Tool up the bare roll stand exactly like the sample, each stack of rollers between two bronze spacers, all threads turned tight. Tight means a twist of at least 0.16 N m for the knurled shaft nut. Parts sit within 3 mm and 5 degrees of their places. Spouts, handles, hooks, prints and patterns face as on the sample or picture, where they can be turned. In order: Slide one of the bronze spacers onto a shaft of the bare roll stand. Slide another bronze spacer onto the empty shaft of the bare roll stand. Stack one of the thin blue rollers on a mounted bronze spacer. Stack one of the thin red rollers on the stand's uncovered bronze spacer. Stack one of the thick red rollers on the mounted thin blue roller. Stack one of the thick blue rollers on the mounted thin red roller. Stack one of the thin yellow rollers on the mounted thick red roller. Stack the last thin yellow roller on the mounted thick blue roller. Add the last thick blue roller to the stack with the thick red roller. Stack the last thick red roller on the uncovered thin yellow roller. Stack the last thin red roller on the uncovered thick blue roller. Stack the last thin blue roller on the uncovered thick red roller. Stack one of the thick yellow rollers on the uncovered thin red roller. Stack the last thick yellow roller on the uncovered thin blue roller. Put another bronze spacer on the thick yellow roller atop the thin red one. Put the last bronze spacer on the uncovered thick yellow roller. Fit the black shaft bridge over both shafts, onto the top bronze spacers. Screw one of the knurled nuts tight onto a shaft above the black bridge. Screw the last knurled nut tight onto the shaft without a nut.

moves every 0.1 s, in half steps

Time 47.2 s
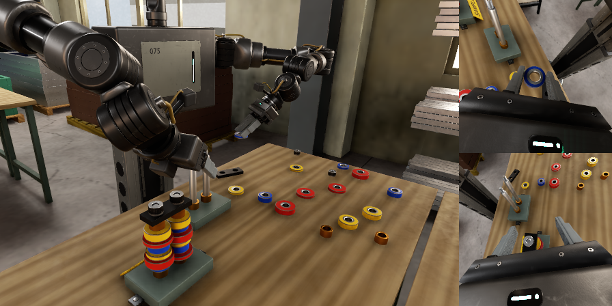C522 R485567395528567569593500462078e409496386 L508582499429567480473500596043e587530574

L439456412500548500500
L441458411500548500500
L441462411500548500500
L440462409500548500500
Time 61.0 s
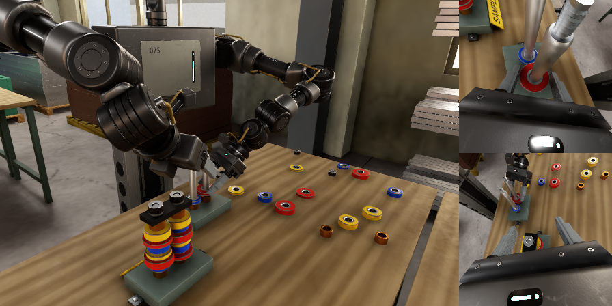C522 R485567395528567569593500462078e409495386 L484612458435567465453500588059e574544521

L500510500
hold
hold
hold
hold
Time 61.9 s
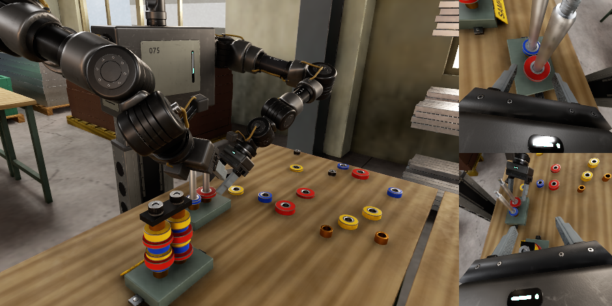C522 R491571401528567569593500462078e412498385 L492610461436567463451500587072e577543527

R570546576 L606470530501484502500e543458591
R574552581500502500500 L614478529500480500500e537466597
R574554583 L617482526500478500500e531468597
R574554581 L618488524500478500500e523480600
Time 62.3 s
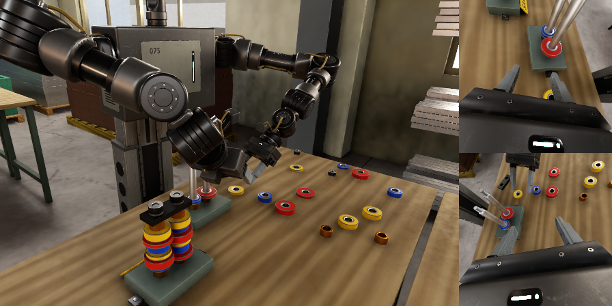C522 R505581417528567569592500462078e422506386 L514606466441567455440500580062e584536545

R576554580 L621492520500476500500e517484594
R576554580 L621494520500474500500e511488584
R574556583 L621498520500472500500e507484581
R574558581 L620498518500472500500
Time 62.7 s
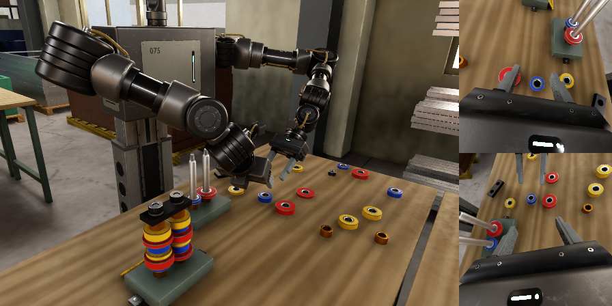C522 R520592432528567569592500462078e437515390 L537605470449566445427500568062e587533562

R574558581 L622500518500472500500
R573560579 L622500516500472500500
R572562577 L622502516500470500500
R572564575 L623504515502470499500
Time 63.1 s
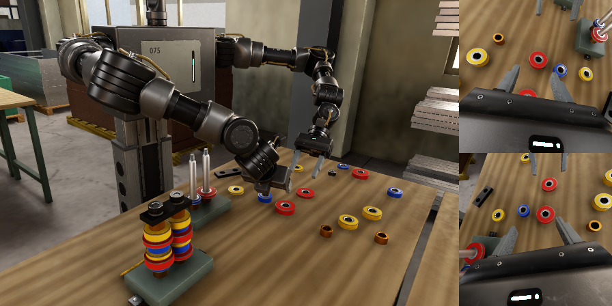C522 R534604448528567569592500462078e452525398 L561605473461566436415500552062e587532574

R566568573 L623504515502470499500
R562568566 L623504515499470498500
R545562549 L622506516499470498500
R527546531 L622508516500470500500
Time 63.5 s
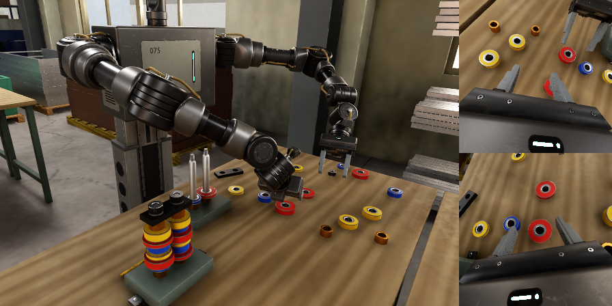C522 R545616460528567569592500462078e465537410 L585606476474567430406500535062e586532580

R511526511 L622508516500470500500
R503510501 L622510516500468500500e500502500
L622510516499468498500
L622512516500470500500
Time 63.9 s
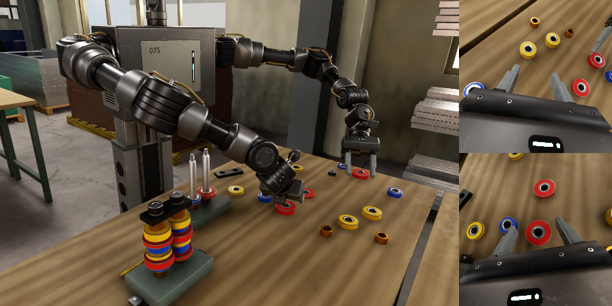C522 R546618460529567569592500461078e467539412 L609608480489566426401500515062e586533580

L622518516500470500500
L622522516502470499500
L618528517501470497500
L606532515499472498500
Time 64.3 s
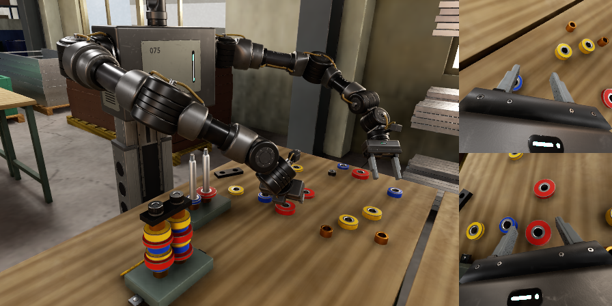C522 R546618460529567569592500461078e467539412 L632613483503567426400500496062e586537575

L578538513499480498500
L548536507500488500500
L520522501500494500500
L506510500
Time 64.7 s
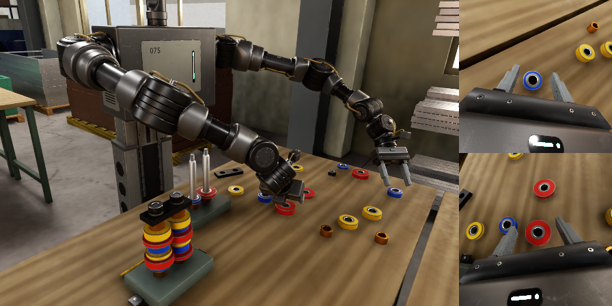C522 R546618460529567569592500461078e467539412 L641619484508567426401499488062e585543568

hold
hold
R501510502
R501522502
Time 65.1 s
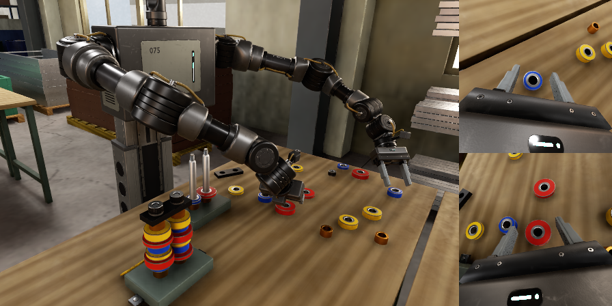C522 R546619460529567569592500461078e467539412 L641619484509567426401499488062e585543568

R500530500
R500530500
R500526500
R498520501
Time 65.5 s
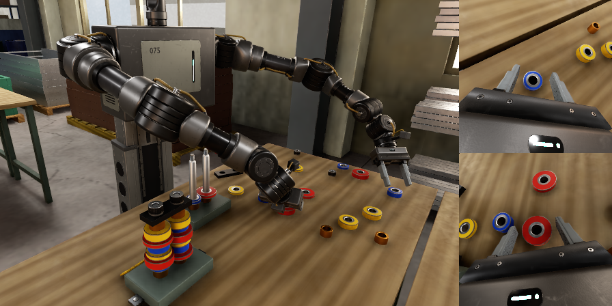C522 R546625461529567569592500462078e468544415 L641619484509567426401499488062e585543568

R499510498
hold
hold
R500500500498500501460
R500500500498500501460
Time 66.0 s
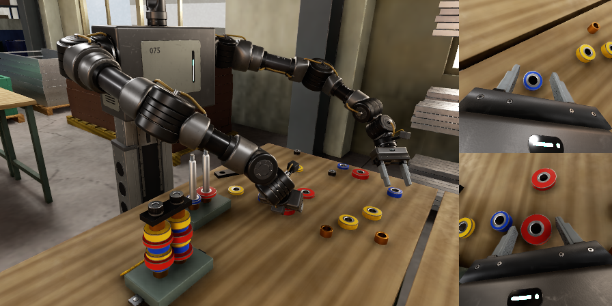C522 R546626460529567569592500461078e468544415 L641619484509567426401499488062e585543568

R500500500500500500460
R500500500500500500460
R500500500500500500460
R500500500500500500490
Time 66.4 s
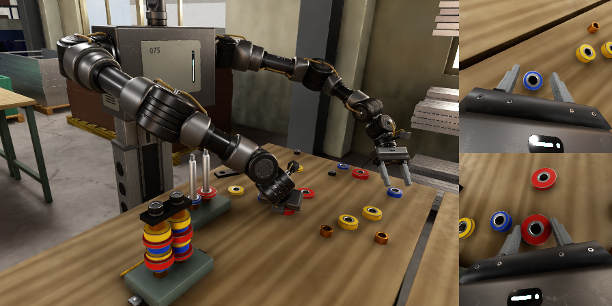C522 R546626460528567568592500462059e468544415 L641619484509567426401499488062e585543568

R500500500500500500490
R500500500500500500490
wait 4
R497484499
R494464500
R482432498501502497500
R466410494501504497500
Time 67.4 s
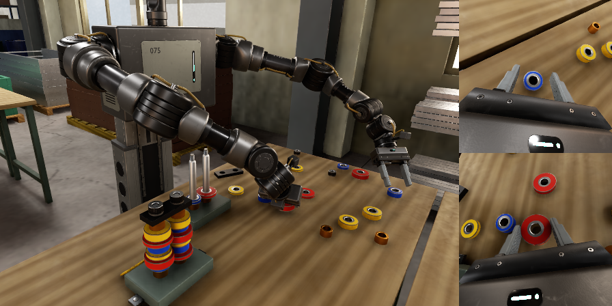C522 R545620460529567568592500461059e466540412 L641619484509567426401499488062e585543568

R449400489500506500500
R436400490500506500500
R427406489502508499500
R423412489502508499500
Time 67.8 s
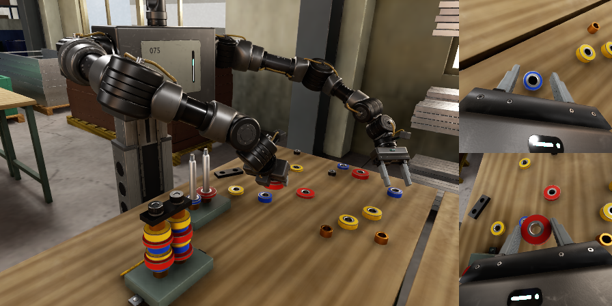C522 R534602458533567566590499456059e453526399 L641619484509567426401499488062e585543568

R420418488503510501500
R416420487501510502500
R411426485501510502500
R407430486502508499500
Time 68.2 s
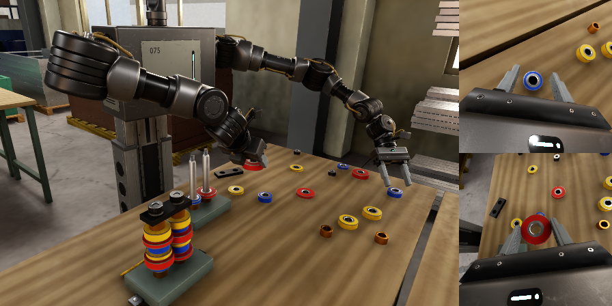C522 R518587456537568564587500450059e436516389 L641619484509567426401499488062e585543568

R404436485502508499500e399456470
R400440485502510499500e392458475
R397448483500510500500
R396456484500510500500
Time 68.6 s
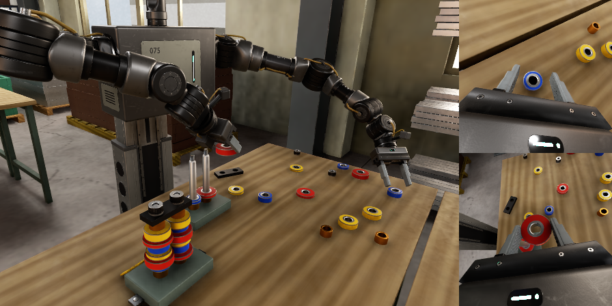C522 R499575453541567562583499445059e415509384 L641619484509567426401499488062e585543568

R395470482500510500500
R400484485503510501500
R427506489
R459520494
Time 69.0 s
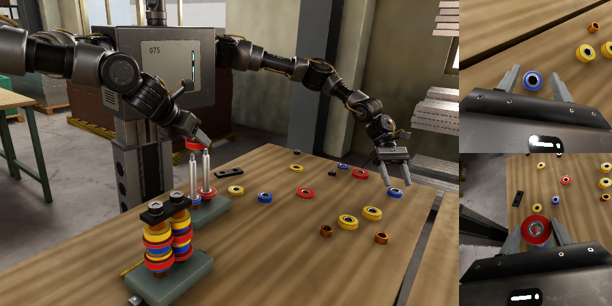C522 R480572450545567559579500439059e394508382 L641618484509567426401500488062e585543568

R486522497500500500500
hold
hold
R498498501
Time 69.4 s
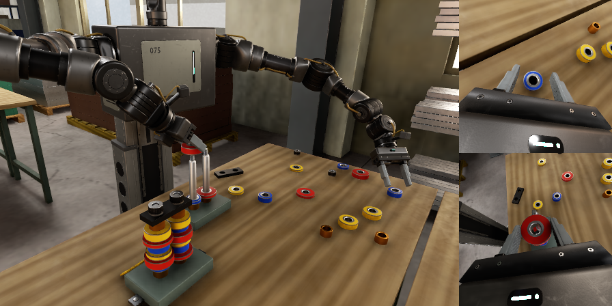C522 R479575450545567559580500439059e392510382 L641619484509567426401499488062e585543568

hold
hold
hold
L500500500
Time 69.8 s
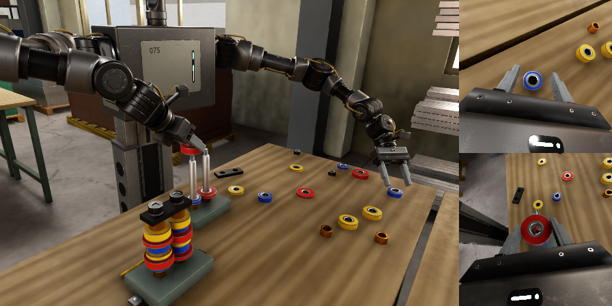C522 R479575450545567559579500439059e392510382 L641619484509567426401499488062e585543568

hold
hold
hold
R499508498 L499508503
R497520499e502504499 L500518504501500497500
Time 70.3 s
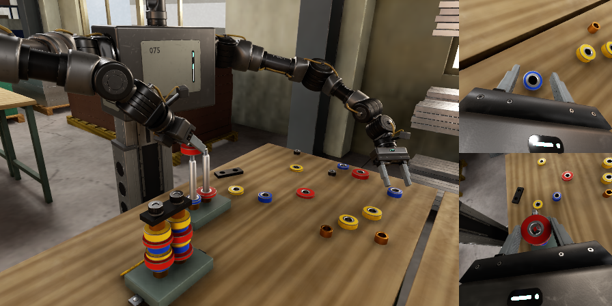C522 R479576449545567559579500439059e392511382 L641619484509567426401500488062e585543568

R497530499501502502500e506514500 L500526504
R500530500e508520499 L500528500
R500536500e507528497 L500526500
R500544500e509528496 L498522501500500500460
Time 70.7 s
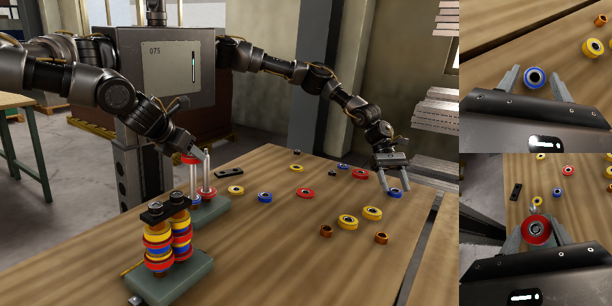C522 R479583449545567559579500439059e394514382 L641625485510567426401501488062e585546567

R498564501e511540496 L498512501500498500460
R498580501e514552497 L500504500500498500460
R497592499e516562496 L500500500500500500460
R499588498e511560500 L500500500500500500460
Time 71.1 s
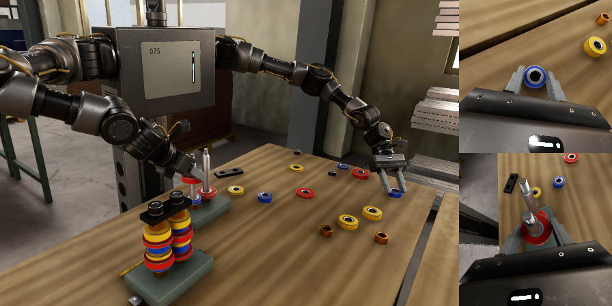C522 R479599449545567559579500439059e396524381 L641626485510567426401501487043e584548566

R500574500e513548501 L501500502500500500490
R498554501 L500500500500500500490
R498536501499500498500 L500500500500500500490
R498524501500500500513
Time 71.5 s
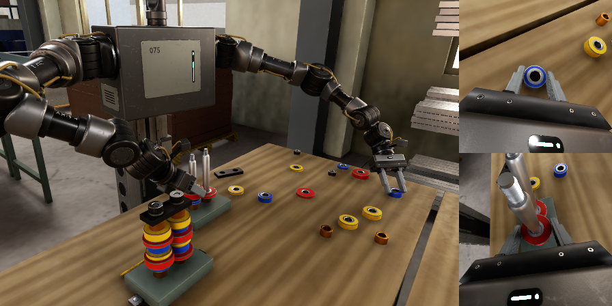C522 R478609450546567559579500439059e399532381 L641626485510567426401501487043e584547566

R500512500500500500500
hold
hold
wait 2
R492492490 L491484499500502500500
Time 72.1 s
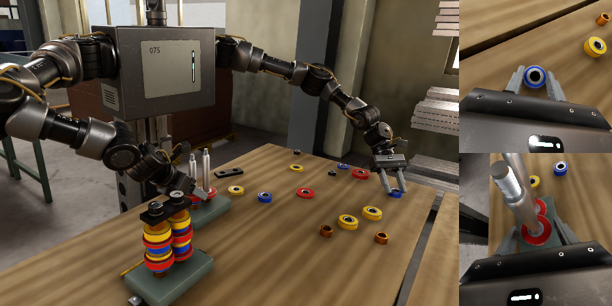C522 R479610450545567559579500439072e399533382 L641626485510567426401501487043e584547566

R483482479 L477464496500506500500
R471464462 L449442489500512500500
R457450450 L419430484500518500500
R452436441 L397432482500522500500
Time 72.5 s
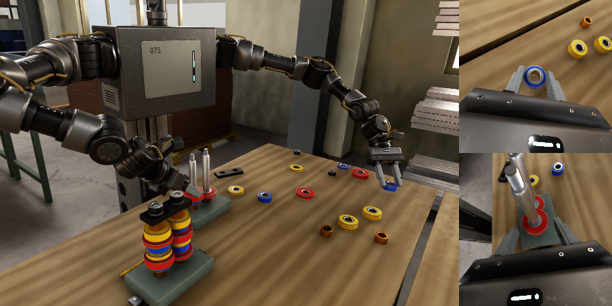C522 R474604443546567559579500439072e390528381 L632617483505567426400501493043e586540573

R452428441 L385436480500524500500
R459422449e426448513 L383446478500526500500
R467424457e437454515 L382450477499528503500
R476438471e456464513 L380454477499528503500
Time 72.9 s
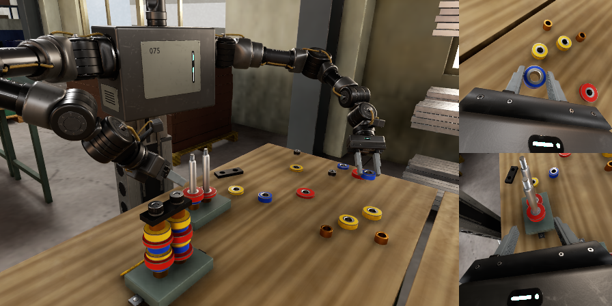C522 R465590433546567558579500438072e375518384 L610606479493567426401501510043e586533581

R484456480 L378454478500528500500
R492476490 L376456477500528500500e501470502
L380458477500528500500
L378460478501528502500
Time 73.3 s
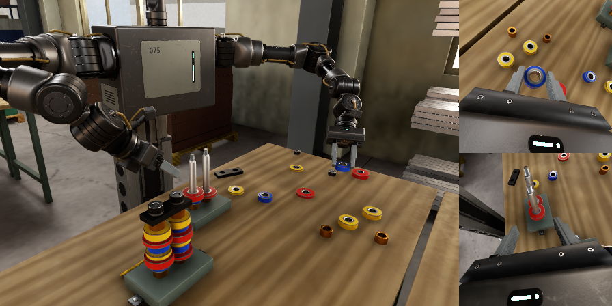C522 R463584430546567559579500439072e371515385 L587598475480567429404501528043e586528581

L378462478501526502500
L376462477499528503500
L376462479498528501500
L376462479500528500500
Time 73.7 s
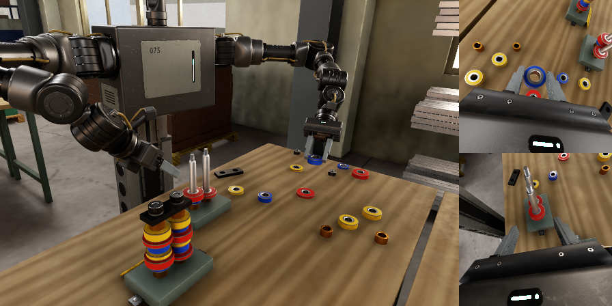C522 R463584430545567559579500439072e371515385 L563591470467567434411500545043e587525577

L379464480500526500500e505478451
L379466480500528500500
L377466481500528500500
L374464479501528502500
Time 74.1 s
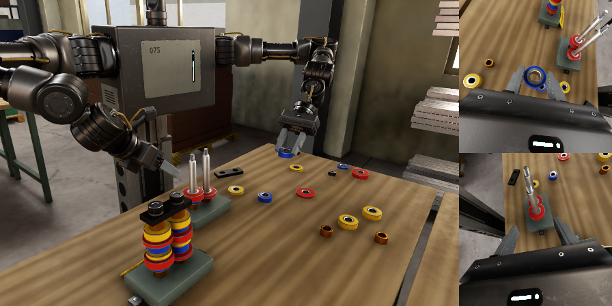C522 R463584430545567559579500439072e371515385 L539584466456567441420501560043e587522566

L376466479501528502500
L377466481500528500500e489476410
L378470482500528500500e486474407
L375470481500528500500
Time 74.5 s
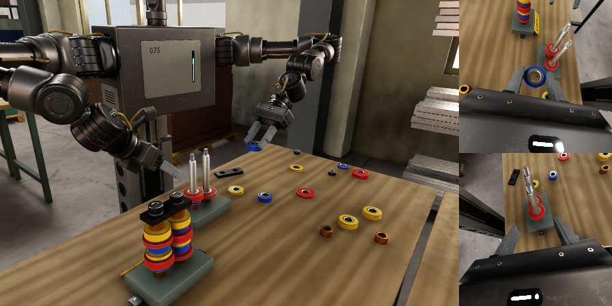C522 R463584430545567559579500439072e371515385 L515578462446568450433500574043e586517549

L377474481500526500500
L377478481498526501500
L384484482499526503500
L408496488501522502500
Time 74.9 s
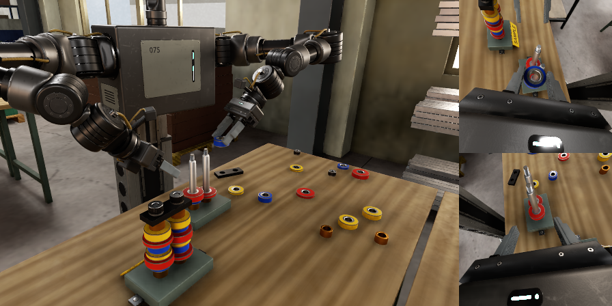C522 R463584430545567559579500439072e371515385 L492574459438567461447500585043e580515529

L439506491500514500500e472502442
L471510496e485502472
Le494500489
hold
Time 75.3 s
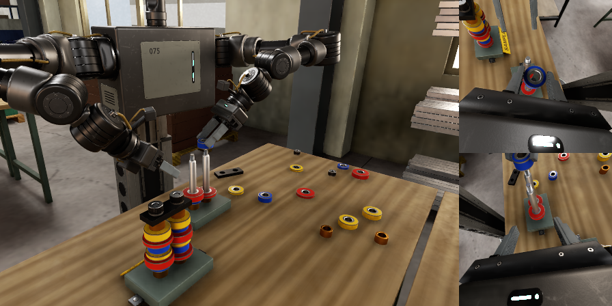C522 R463584430545567559579500439072e371515385 L483575457435568465452500588043e576516521

hold
hold
L503508501501500502500
L503518503
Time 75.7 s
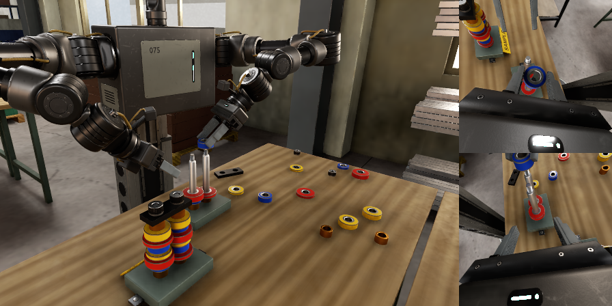C522 R463584430545567559579500439072e371515385 L484576457435567465452500588043e576516521

L503526503
L501530502498502501500
L498538501
L498546501
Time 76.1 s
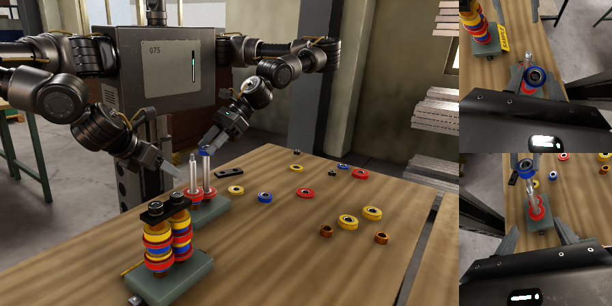C522 R463584430545567559579500439072e371515385 L484582458434567465453500588043e576521521

L500564500
L502582499
L503592501e492566497
L503588501e491564499
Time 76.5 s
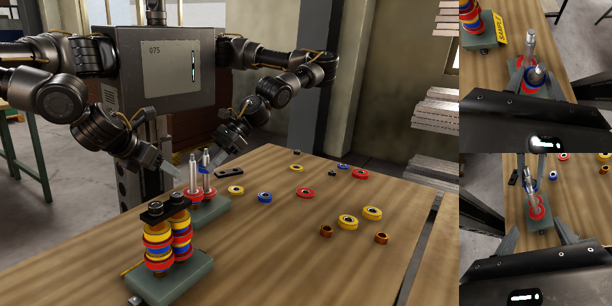C522 R463584430545567559579500439072e371515385 L484597458434567465453500588043e576533521

L501574502e494550502
L501556502
L502536499
L501526502500500500513
